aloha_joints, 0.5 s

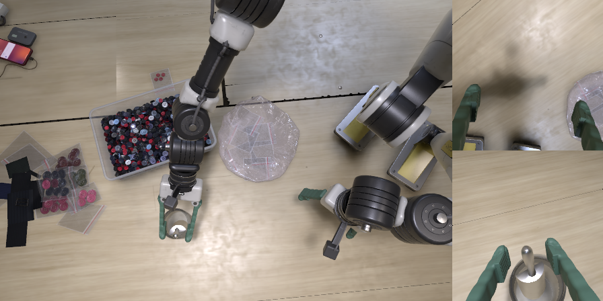R joints 54 25 -29 54 -15 5 10, 664 -317 143, 68 36 -64, 55 -83 12, 50. L joints 49 -4 -55 85 -15 -90 70, 390 -59 231, -1 0 -100, 0 -100 0, 124. Torso joints 65. Camera 583 -208 1021, -19 -17 -97, -64 77 -1
[0.863, -0.063, -0.953, 1.488, -0.266, -1.568, 1.220, 1.00, 0.939, 0.438, -0.504, 0.946, -0.261, 0.082, 0.179, 0.40, 0.065]

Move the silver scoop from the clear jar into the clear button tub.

[0.863, -0.064, -0.953, 1.488, -0.266, -1.568, 1.220, 1.00, 0.938, 0.437, -0.504, 0.950, -0.260, 0.079, 0.179, 0.05, 0.065]
